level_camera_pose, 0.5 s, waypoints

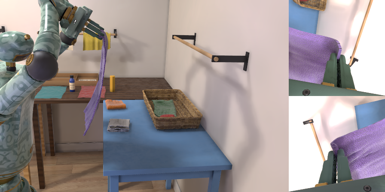R -166 136 1091, 86 50 13, -49 87 -7, 4. L -199 138 1324, 86 50 13, 49 -87 6, 3. Base. Camera 715, 1 33 94, 100 -4 0
R458534523586550513451587493004 L450534581586550513549413506003 B500500500

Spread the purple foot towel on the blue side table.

R459534523585550513450586493000 L451535581586550513550413506000 B458496500
